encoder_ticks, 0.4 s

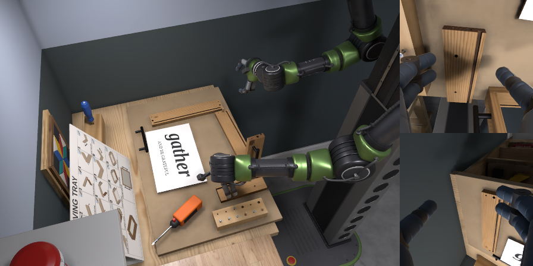R joints 3 -37 119 -75 -77 -76, 262 -409 1018, 19 -54 -82, 2 84 -55, 73, tips 0 -46 145, 12 44 147, -12 44 146. L joints -20 13 73 42 -83 110, 466 -5 931, -21 0 -98, 0 -100 0, 74, tips 0 46 146, 12 -45 146, -12 -45 147. Torso joints 827. Base. Camera 709 565 1951, -17 -62 -77, -96 29 -3
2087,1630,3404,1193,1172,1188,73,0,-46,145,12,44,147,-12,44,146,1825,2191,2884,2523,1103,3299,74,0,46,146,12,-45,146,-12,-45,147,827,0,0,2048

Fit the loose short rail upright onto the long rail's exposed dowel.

2087,1630,3404,1193,1172,1188,73,0,-46,145,12,44,146,-12,44,146,1827,2212,2770,2534,1174,3239,71,0,44,146,12,-44,146,-12,-44,147,827,0,0,2048
